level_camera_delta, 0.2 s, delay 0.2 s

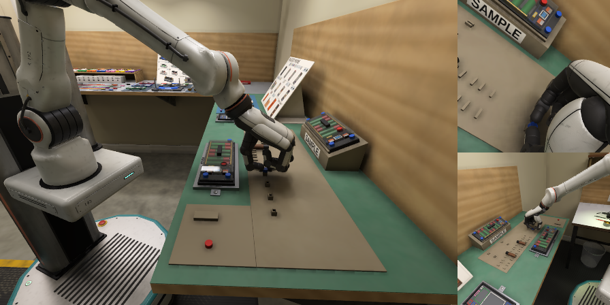R 105 310 478, 0 100 1, 100 0 -2, 0, tips 24 51 154, 26 79 156, 9 61 101, -14 57 90, -30 56 81. Base. Camera 1143, 0 46 89, 100 -1 0

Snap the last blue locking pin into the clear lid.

R500496500500500500501t501511495i502489495m500501493r500501494l500502495 B500500500
